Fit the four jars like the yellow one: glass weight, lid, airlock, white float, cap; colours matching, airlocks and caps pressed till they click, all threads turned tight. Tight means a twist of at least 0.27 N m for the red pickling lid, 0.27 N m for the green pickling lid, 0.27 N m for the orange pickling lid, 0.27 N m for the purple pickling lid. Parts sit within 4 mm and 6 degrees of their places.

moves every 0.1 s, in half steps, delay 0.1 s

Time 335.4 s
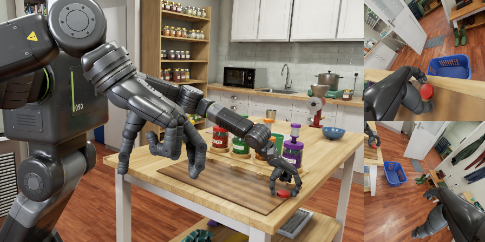C513 R492540353500600500600500501090t515494624i524600625m506600625r490541566l479539560e397519331 L592613490500600500400500499056t515489624i524418625m506418625r490459566l479460560e508540535

Lt500497500i500503500m500503500
Lt500494500i500505500m500505500
Li500505500m500505500
Lt500495500i500505500m500505500
Lt500496500i500505500m500505500
Lt500496500i500505500m500505500
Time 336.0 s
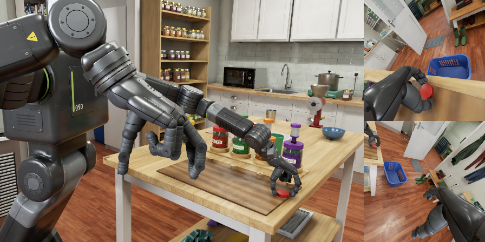C513 R492540353500600500600500501090t515494624i524600625m506600625r490541566l479539560e397519331 L592613490500600500400500499044t515483624i524424625m506424625r490459566l479460560e508540535

Li500505500m500505500
Lt500497500i500505500m500505500
Lt500501500i500506500m500501500
Lt500497500i499502500m500501500
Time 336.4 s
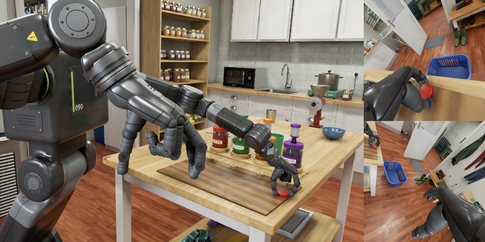C513 R492540353500600500600500501090t515494624i524600625m506600625r490541566l479539560e397519331 L592613490500600500400500499037t515482624i524430626m506429626r490459566l479460560e508540535

Lt501490499i499503499m500503499r500500498l500500498
Lt501485498i499504499m500506498r500500497
L499498502t501489498i499504499m500505498l501500497
Lt501489498i499506499m500506498r500500497
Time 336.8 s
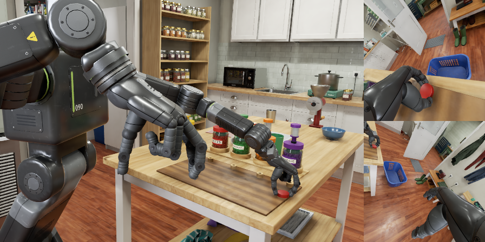C513 R492540353500600500600500501090t515494624i524600625m506600625r490541566l479539560e397519331 L592613490500600500400500499035t515480624i524430626m506429625r490459563l479460557e508540535

Lr500500497l501499498
Ll500500498
Lr500500497l500500498
L497494505
L493476519r500500497l500499498
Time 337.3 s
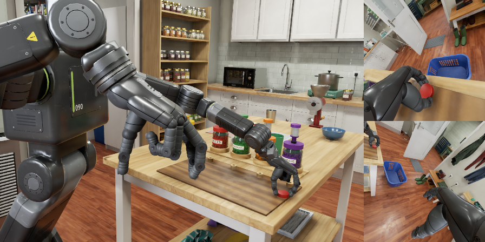C513 R492540353500600500600500501090t515494624i524600625m506600625r490541566l479539560e397519331 L592613490500600500400500499035t515480624i524430626m506429625r491459560l479460554e508540536

L488454539500498500500
L478440572500496500500
L468440598498494501500r499499498l500499498
L462442614498494501500e461460610
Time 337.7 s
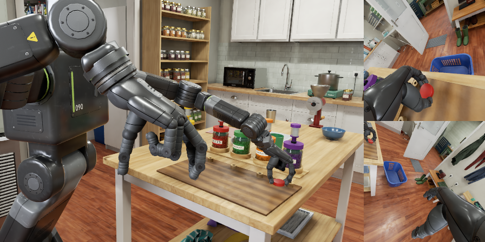C513 R492540353500600500600500501090t515494624i524600625m506600625r490541566l479539560e397519331 L589603503500600500400500497035t515480624i524430626m506429625r490459558l479459552e504535551

L461442614500494500500t501487497i500507498m500507498
L462444612500494500500t501485497m500508498r500498499
L462442614501494502500i499508498
L462442612501494502500
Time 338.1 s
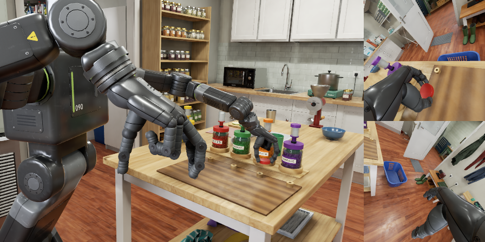C513 R492540353500600500600500501090t515494624i524600625m506600625r490541566l479539560e398519331 L581591526500600500400500492035t515480624i524431625m507429625r490457556l478458551e494527571

L462440612500494500500
L463442609500494500500
L462440614501494502500
L462440612501494502500
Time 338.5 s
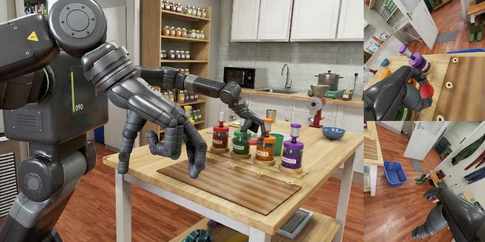C513 R492540354500600500600500501090t515494624i524600625m506600625r490541566l479539560e398519331 L574579549500600500401500488035t515480624i524431625m507429625r490457556l478458551e481522585

L463442609500494500500
L464442611500494500500
L464442611498494501500
L463442609
